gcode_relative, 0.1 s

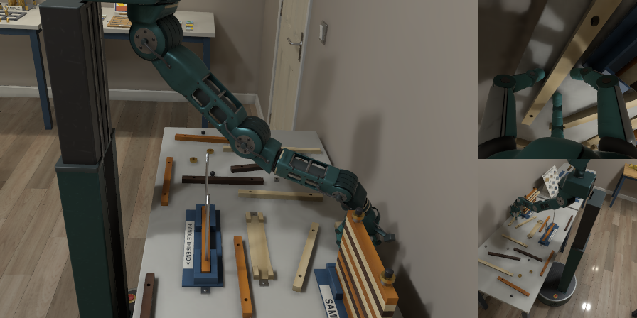R 629 -179 17, 0 0 -100, -99 -11 0, 50, tips 0 -33 152, 29 17 153, -29 17 152. Base. Camera 223 -1135 864, 6 86 -50, 100 -4 6

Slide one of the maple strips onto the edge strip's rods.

G91 G1 X0.0 Y0.0 Z0.0 A0.0 B0.0 C0.0 S31.5
M100 (thumb) 0.0 6.0 0.0
M100 (index) -5.0 -3.0 0.0
M100 (middle) 5.0 -3.0 0.0
